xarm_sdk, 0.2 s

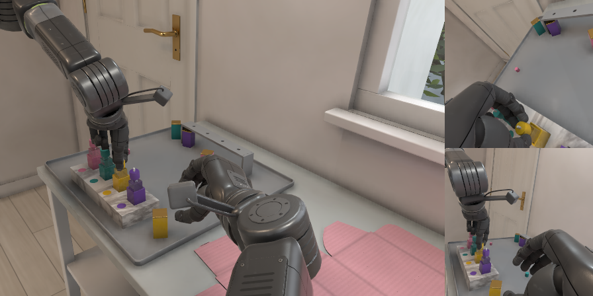R 431 -185 158, -9 71 -70, 66 57 50, 36, tips 15 21 124, 21 72 125, 4 72 125, -12 73 122, -28 75 109. L 459 75 101, 0 1 -100, -50 -87 -1, 14, tips 15 -33 124, 23 -62 125, 6 -62 125, -10 -40 66, -22 -39 60. Base. Camera 149 -551 472, 62 65 -44, 74 -68 5
right.set_servo_cartesian([430.6, -184.7, 158.4, 144.6, -31.0, 150.9])
right.set_gripper_position(323)
right.move_thumb(15.0, 20.9, 124.5)
right.move_index(21.0, 72.3, 125.4)
right.move_middle(4.1, 72.3, 125.4)
right.move_ring(-12.4, 73.0, 121.7)
right.move_little(-27.6, 74.8, 109.4)
left.set_servo_cartesian([459.4, 74.6, 100.6, -179.7, 0.1, -30.1])
left.set_gripper_position(123)
left.move_thumb(15.0, -32.9, 124.2)
left.move_index(23.5, -61.9, 124.9)
left.move_middle(6.0, -61.6, 124.7)
left.move_ring(-10.1, -40.1, 65.6)
left.move_little(-21.5, -39.2, 59.6)
base.move(0.0, 0.0, 0.0)

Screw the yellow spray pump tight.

right.set_servo_cartesian([430.6, -184.9, 158.4, 144.6, -31.0, 150.9])
right.set_gripper_position(324)
right.move_thumb(15.1, 20.5, 124.5)
right.move_index(20.9, 71.9, 125.7)
right.move_ring(-12.5, 72.9, 121.8)
right.move_little(-27.5, 75.1, 109.4)
left.set_servo_cartesian([459.8, 74.5, 99.6, -179.7, 0.1, -43.6])
left.set_gripper_position(0)
left.move_thumb(18.0, -59.9, 112.2)
left.move_index(21.5, -49.9, 119.9)
left.move_middle(6.0, -48.6, 118.7)
left.move_ring(-10.1, -40.1, 62.8)
left.move_little(-20.7, -39.2, 56.8)
